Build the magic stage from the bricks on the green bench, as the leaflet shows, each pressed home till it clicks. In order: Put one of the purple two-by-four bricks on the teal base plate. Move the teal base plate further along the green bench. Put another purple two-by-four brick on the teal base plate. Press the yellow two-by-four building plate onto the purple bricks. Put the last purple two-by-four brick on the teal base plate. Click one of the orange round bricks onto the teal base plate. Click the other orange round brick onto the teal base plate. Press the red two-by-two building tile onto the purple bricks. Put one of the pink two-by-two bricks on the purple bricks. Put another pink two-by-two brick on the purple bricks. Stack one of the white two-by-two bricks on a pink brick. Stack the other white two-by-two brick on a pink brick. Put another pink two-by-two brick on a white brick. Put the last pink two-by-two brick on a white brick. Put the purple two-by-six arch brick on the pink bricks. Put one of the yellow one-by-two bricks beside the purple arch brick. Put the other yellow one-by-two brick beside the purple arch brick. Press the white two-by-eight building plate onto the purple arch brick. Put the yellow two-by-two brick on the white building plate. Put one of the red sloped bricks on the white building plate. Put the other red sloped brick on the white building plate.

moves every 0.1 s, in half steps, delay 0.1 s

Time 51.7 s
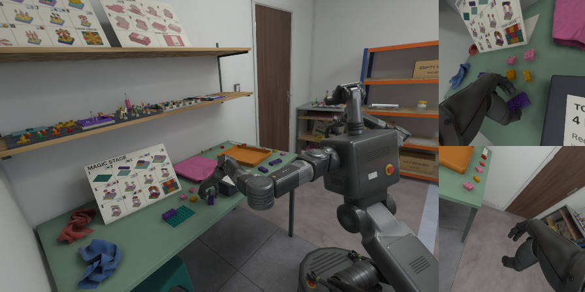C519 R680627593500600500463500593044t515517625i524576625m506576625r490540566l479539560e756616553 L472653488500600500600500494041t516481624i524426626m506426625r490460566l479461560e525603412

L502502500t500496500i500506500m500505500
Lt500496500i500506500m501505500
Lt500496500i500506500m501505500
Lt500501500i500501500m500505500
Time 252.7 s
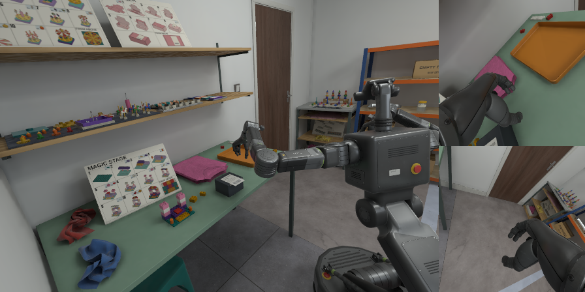C519 R737627583499600500485500599044t515517625i524576625m506576625r490540566l479539560e799615527 L525624552499600500556500417053t515488624i524419626m506419625r490460566l478461559e538596454

hold
hold
hold
hold
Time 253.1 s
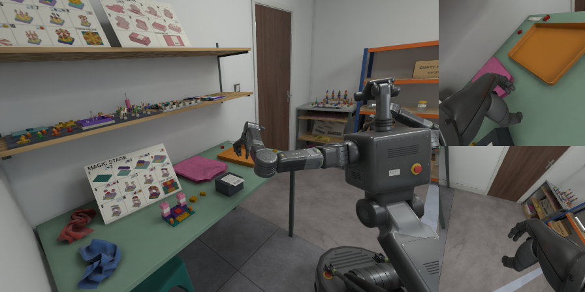C519 R736627583501600500486500599044t515517625i524576625m506576625r490540566l479539560e802615525 L524626554500600500556500417053t515488624i524419626m506419625r490460566l478461559e540596457

hold
hold
hold
L518504509
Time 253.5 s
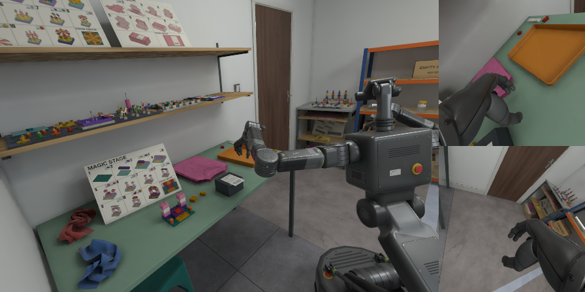C519 R737627583500600500486500599044t515517625i524576625m506576625r490540566l479539560e802615524 L525626554500600500555500417053t515488624i524419626m506419625r490460566l478461559e540596457

L541510522
L566518535500502500500
L582524544
L592528550500504500500
